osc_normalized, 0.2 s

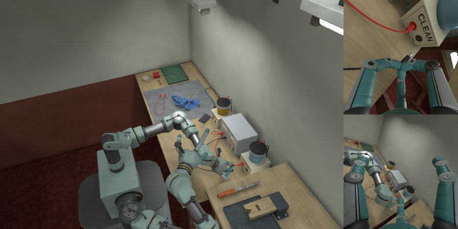R 395 -89 485, 61 79 -7, 79 -61 -1, 142, tips 0 -82 147, 71 41 147, -71 41 147. L 610 -31 76, 62 -3 -79, 79 -5 62, 1, tips 0 7 130, 9 -3 133, -9 -3 133. Base. Camera 149 -752 1285, 16 73 -67, 96 -28 -8

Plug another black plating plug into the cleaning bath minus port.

[0.000, -0.002, 0.000, 0.000, 0.000, 0.000, -1.00, 0.000, 0.000, 0.000, 0.000, 0.000, 0.000, 0.000, 0.000, 0.000, 0.149, -0.008, -0.094, -0.002, -0.007, 0.029, 1.00, 0.000, 0.000, 0.000, 0.000, 0.000, 0.000, 0.000, 0.000, 0.000, 0.000, 0.000, 0.000]
